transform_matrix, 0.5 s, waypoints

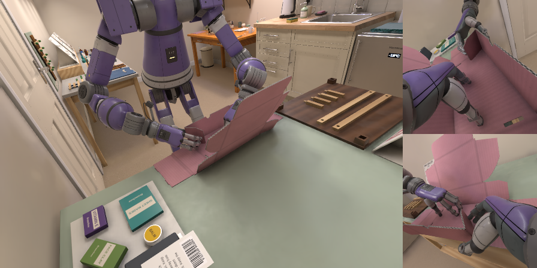R 390 -88 819, -22 79 -57, 97 23 -4, 60, tips 15 10 124, 21 85 126, 4 84 125, -13 85 121. L 443 67 797, 1 -1 -100, -23 97 -1, 83, tips 14 1 126, 20 -92 128, 4 -102 125, -12 -101 121. Base. Camera 1016 -284 1261, -78 29 -56, 43 89 -14
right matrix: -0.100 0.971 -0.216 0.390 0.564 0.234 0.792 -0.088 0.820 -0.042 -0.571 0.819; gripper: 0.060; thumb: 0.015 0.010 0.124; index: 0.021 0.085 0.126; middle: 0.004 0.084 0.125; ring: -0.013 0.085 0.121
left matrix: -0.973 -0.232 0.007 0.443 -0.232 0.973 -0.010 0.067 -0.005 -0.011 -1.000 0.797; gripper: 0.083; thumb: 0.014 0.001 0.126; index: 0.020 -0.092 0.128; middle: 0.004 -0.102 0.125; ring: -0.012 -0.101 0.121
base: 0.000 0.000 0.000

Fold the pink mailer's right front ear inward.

right matrix: -0.100 0.971 -0.217 0.391 0.564 0.235 0.791 -0.085 0.820 -0.044 -0.571 0.818; gripper: 0.042; thumb: 0.015 0.022 0.124; index: 0.021 0.085 0.125; middle: 0.004 0.071 0.125; ring: -0.013 0.071 0.122
left matrix: -0.972 -0.233 -0.002 0.441 -0.233 0.972 -0.003 0.069 0.003 -0.003 -1.000 0.790; gripper: 0.069; thumb: 0.015 -0.004 0.126; index: 0.021 -0.095 0.127; middle: 0.004 -0.100 0.125; ring: -0.012 -0.102 0.121
